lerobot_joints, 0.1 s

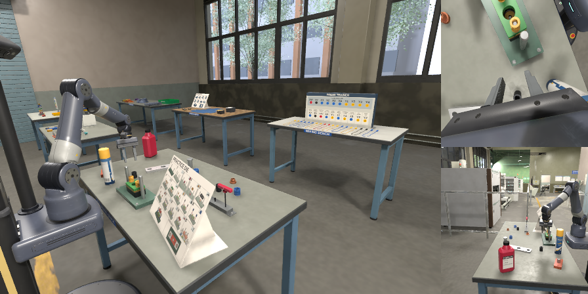R joints -36 33 86 -12 75 -41, 416 202 149, -6 -29 -96, -99 16 1, 44. Torso joints 471. Base. Camera -30 -1090 580, 63 72 -29, 75 -67 -4
{"j1.pos": -35.7, "j2.pos": 32.7, "j3.pos": 85.5, "j4.pos": -11.9, "j5.pos": 74.6, "j6.pos": -40.7, "grip.pos": 40, "t1.pos": 471.1, "forward.pos": 0.0, "left.pos": 0.0, "turn_left.pos": 0.0}

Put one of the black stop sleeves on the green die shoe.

{"j1.pos": -39.8, "j2.pos": 42.4, "j3.pos": 73.9, "j4.pos": -13.7, "j5.pos": 82.0, "j6.pos": -34.0, "grip.pos": 40, "t1.pos": 471.1, "forward.pos": 0.0, "left.pos": 0.0, "turn_left.pos": 0.0}
